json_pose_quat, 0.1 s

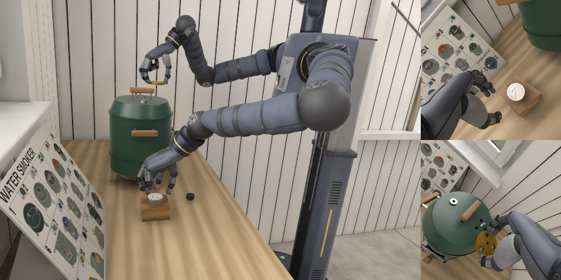R 559 -81 1107, 0 0 -100, 95 30 0, 49, tips 15 13 124, 24 77 125, 6 77 125, -10 42 57, -22 41 52. L 517 285 858, 0 -1 -100, -100 7 0, 40, tips 15 -19 125, 23 -74 125, 7 -74 125, -10 -40 66, -22 -40 59. Base. Camera 474 1062 1251, -11 -95 -30, -99 9 8
{"right": {"position": [0.559, -0.081, 1.107], "rotation": [0.001, -0.590, -0.807, 0.001], "gripper": 0.049, "thumb": [0.015, 0.013, 0.124], "index": [0.024, 0.077, 0.125], "middle": [0.006, 0.077, 0.125], "ring": [-0.010, 0.042, 0.057], "little": [-0.022, 0.041, 0.052]}, "left": {"position": [0.517, 0.285, 0.858], "rotation": [0.002, 0.681, -0.733, 0.004], "gripper": 0.040, "thumb": [0.015, -0.019, 0.125], "index": [0.023, -0.074, 0.125], "middle": [0.007, -0.074, 0.125], "ring": [-0.010, -0.040, 0.066], "little": [-0.022, -0.040, 0.059]}, "base": [0.000, 0.000, 0.000]}

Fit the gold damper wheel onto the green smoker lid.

{"right": {"position": [0.598, -0.060, 1.099], "rotation": [-0.004, -0.628, -0.778, -0.002], "gripper": 0.035, "thumb": [0.016, 0.021, 0.124], "index": [0.024, 0.074, 0.125], "middle": [0.006, 0.074, 0.125], "ring": [-0.010, 0.041, 0.058], "little": [-0.021, 0.041, 0.052]}}
